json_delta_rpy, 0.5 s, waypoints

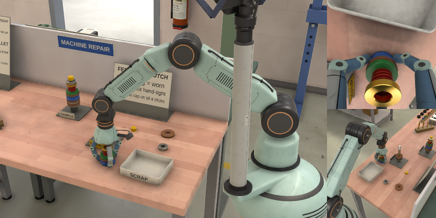R 384 450 15, 0 1 -100, -29 96 1, 51, tips 0 -33 146, 30 17 146, -29 17 146. Base. Camera -838 962 1000, 73 -46 -50, -52 -85 1

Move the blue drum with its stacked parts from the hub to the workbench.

{"arm": {"position": {"x": 0.0, "y": -0.2, "z": 0.4}, "rotation": {"roll": 0.1, "pitch": -0.1, "yaw": 0.0}, "grip": 0.98, "thumb": {"thumb_x": 0.0, "thumb_y": -46.4, "thumb_z": 1.3}, "index": {"index_x": 38.3, "index_y": 21.2, "index_z": 1.7}, "middle": {"middle_x": -36.8, "middle_y": 21.1, "middle_z": 1.8}}}
